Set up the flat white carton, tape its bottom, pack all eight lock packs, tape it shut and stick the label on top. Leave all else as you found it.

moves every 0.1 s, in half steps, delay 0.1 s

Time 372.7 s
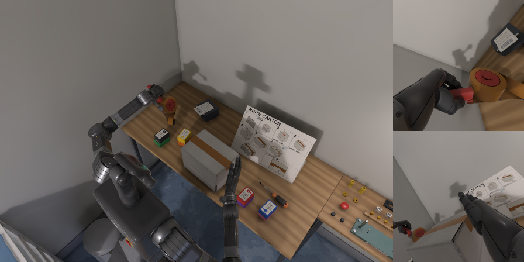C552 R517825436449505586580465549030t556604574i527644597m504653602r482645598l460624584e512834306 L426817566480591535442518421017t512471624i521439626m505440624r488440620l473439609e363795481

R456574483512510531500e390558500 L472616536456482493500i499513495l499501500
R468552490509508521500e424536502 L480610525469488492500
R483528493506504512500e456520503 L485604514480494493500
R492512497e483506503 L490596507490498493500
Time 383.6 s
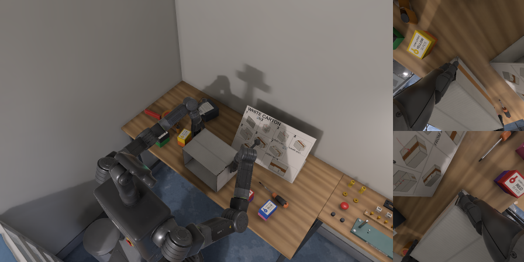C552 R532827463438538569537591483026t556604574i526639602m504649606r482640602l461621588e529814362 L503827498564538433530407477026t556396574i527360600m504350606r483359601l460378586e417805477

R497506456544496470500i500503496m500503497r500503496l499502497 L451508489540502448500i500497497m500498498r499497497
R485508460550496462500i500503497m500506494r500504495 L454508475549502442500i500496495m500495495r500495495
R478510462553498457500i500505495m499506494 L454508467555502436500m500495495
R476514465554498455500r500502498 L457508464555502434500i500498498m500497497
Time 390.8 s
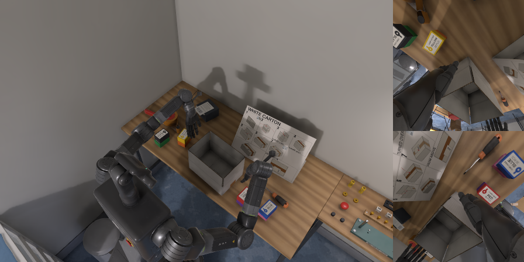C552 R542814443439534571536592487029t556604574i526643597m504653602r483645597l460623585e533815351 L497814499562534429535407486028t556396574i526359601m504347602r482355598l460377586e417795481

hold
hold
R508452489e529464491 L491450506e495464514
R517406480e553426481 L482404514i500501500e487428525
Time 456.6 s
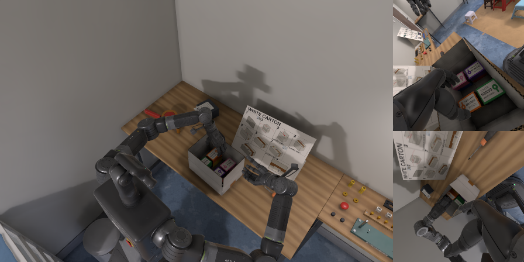C552 R546777419431493572508598517096t515488623i521604625m504606625r487607622l472605602e548788315 L511823474490599510431486571076t515498625i521408625m504408625r487408621l473408608e425786480

L477422528497502490500t500508500i500492500m500492500r500492500l499493497
L466456547499502484500t500512499i500488499m501487500r500490500l500491496
L456494569497500480500t500511498i500490499m501488500r500488500
L450514580496500478500l499493496
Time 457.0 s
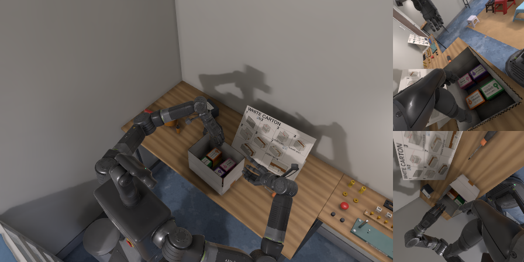C552 R546777419431493572508598517096t515488623i521604625m504606625r487607622l472605602e548789315 L506810482500600509431493572096t515510624i521396625m504396626r487397622l473400605e419780484

L461516561496500482500m500498500l499495497
L480508528
hold
L501498498
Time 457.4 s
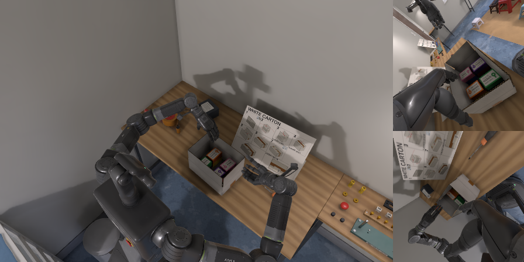C552 R546776419431494572508598517096t515488623i521604625m504606625r487607622l472605602e548789315 L501812489508599507431500572096t515512623i521395624m504394626r487393622l473399604e412784486

hold
hold
hold
hold
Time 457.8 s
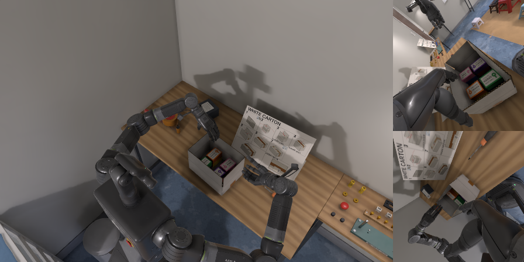C552 R546777419431493572508598517096t515488623i521604625m504606625r487607622l472605602e548789315 L501812489507599507431500572096t515512623i521395624m504394626r487393622l473398604e412784486

hold
hold
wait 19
Rt510506502i501507498m500502500
Rt541531500i502517492m500511498r500506498l499501499
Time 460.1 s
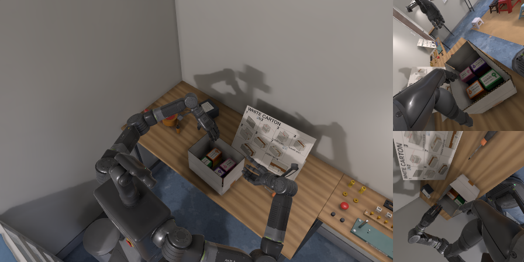C552 R546777419431493572508598517096t516488623i521604625m504606625r487607622l472605602e548789315 L501812489507599507431500572096t515512623i521395624m504394626r487393622l472397603e412784486

Rt558561485i504530481m500530490r498516493l496504497
Rt545584464i504528479m500539481r496530483l492511492
Rt502586453i503518485m501527485l490518485
Rm501513490r497520483l492513488
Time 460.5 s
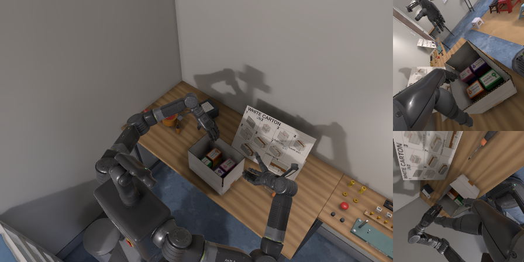C552 R546777419431493572508598517074t576545609i525633608m504636616r485624614l469607601e548789315 L501812489507599507431500572096t515512623i521395624m504394626r487393622l472397603e412784486

Ri501506494m500507494r499510491l496506493
Rt489508496m500506495r499506494l498502497
R494500501t494503499m500504496l499503497
R481532516l499504495 L498502499
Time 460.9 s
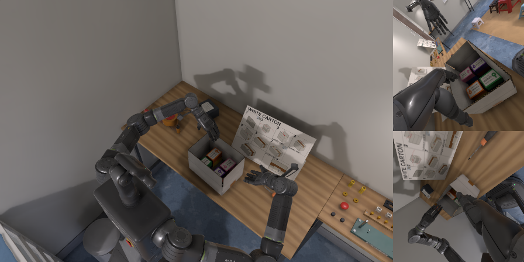C552 R546777419431493572508598517031t559602575i526643598m504652603r482645598l462618591e548789315 L501812489507599507431500572096t515512623i521395624m504394626r487393622l472397603e412784486

R466576534i500500499m500502498l499504495 L497508500
R453604548t500501499m500503497 L497512500
R453602548 L496512502
R459582540m500502497 L497512500500502500500
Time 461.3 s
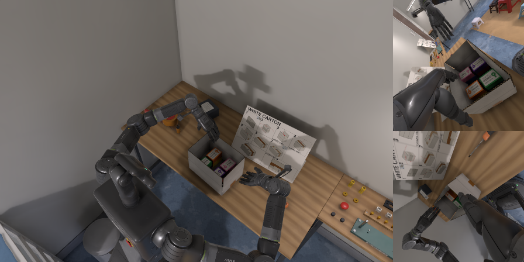C552 R540791426430493571508598517030t556604574i526643597m504654602r482645598l461621588e546796317 L501814490507599507431500572096t515512623i521395624m504394626r487393622l472397603e412785486

R465564532m500501499 L500516497
R474538523t501500500m500499501 L503526495
R479518519 L506536492
R479502519t499500500m500499500 L509542491
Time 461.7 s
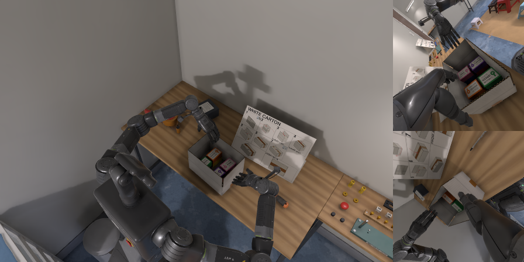C552 R535802431430493571508598517030t556604574i526643596m504655601r482645598l461621588e544801319 L502817489507600507432500573096t515512623i521395624m504394626r487393622l472397603e412786485

R476496523t497501501m500500499 L512542487
R469498529e503498524 L516532482
R463502535t495502500 L519520477
R459516540t497501500m500499502 L525510471
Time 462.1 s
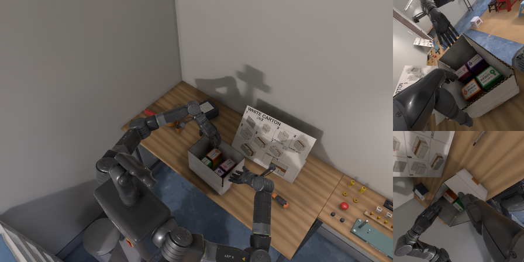C552 R530803437431493572508598517030t555604575i526643596m504654601r482645598l461621588e544801324 L505826487507600507432500573096t515512623i521395624m504394626r487393622l472397603e415790484

R458530541t501500500m500499502 L531508463
R462546536 L536514457e530502489
R469556529 L540522455t501497501
R479558519500500503500 L540534455t501495502
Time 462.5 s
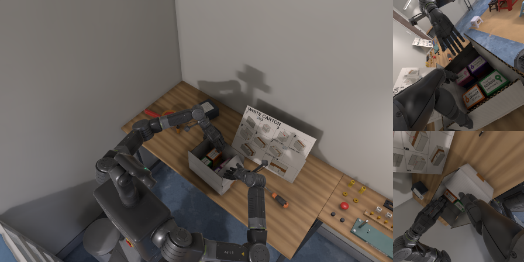C552 R523807443431494572509598517029t555604574i526643596m504652604r482645598l461621588e543804328 L510827481507599507432500573096t514516621i521395624m504394626r487393622l472397603e419791482

R490552510t501500500 L537544458t501493503
R496538502m500503497 L530552465t502490504
R498526499t499500500 L523556472t503490504
R498514499t501500500 L514556480t503490504
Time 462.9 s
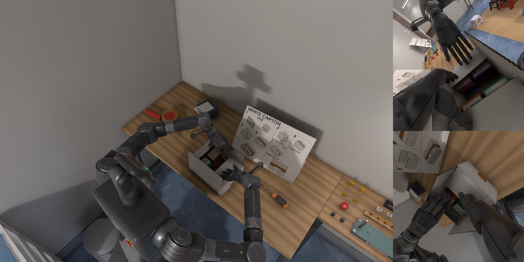C552 R521817446430493572508598517028t556604574i526643596m505650606r482645598l461621588e541809330 L518836473507599508432499573096t514516621i521395624m504394626r487393622l472397603e425795478

R498508499t499500500m500506492 L508552486t503490504
Rm500507491 L504538491t503490503
Rm500506493
Rm500504495 Lt502494502
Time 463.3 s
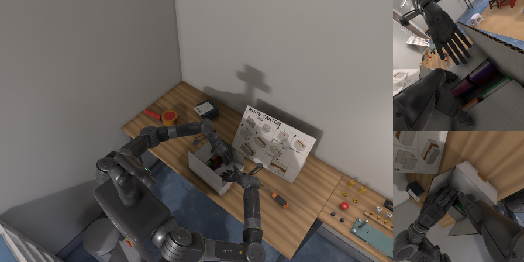C552 R521818446431493572508598517030t555604574i526643596m505653602r482645598l461621588e541809330 L520844471507599507432500573096t516510624i521395624m504395625r487393622l472397603e427798476

Rt501500500l500499500 Lm500498500
Rm499504495 Lt501496501
R511490491m499503496 Lt501497501
R537464472l499504495 Lt501498501m500497500
